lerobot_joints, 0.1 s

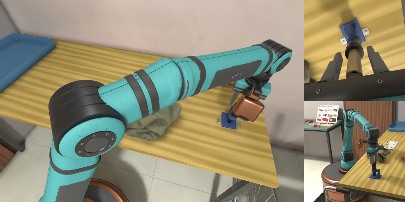R joints 56 21 77 0 82 145, 509 -674 137, 0 0 -100, -36 -93 0, 52. Base. Camera 39 -353 653, 66 6 -75, 10 -100 1
{"j1.pos": 56.4, "j2.pos": 21.2, "j3.pos": 76.9, "j4.pos": -0.1, "j5.pos": 81.7, "j6.pos": 144.5, "grip.pos": 48, "forward.pos": 0.0, "left.pos": 0.0, "turn_left.pos": 0.0}

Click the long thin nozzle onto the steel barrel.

{"j1.pos": 56.3, "j2.pos": 21.1, "j3.pos": 72.2, "j4.pos": -0.1, "j5.pos": 86.6, "j6.pos": 143.5, "grip.pos": 48, "forward.pos": 0.0, "left.pos": -0.1, "turn_left.pos": 0.0}
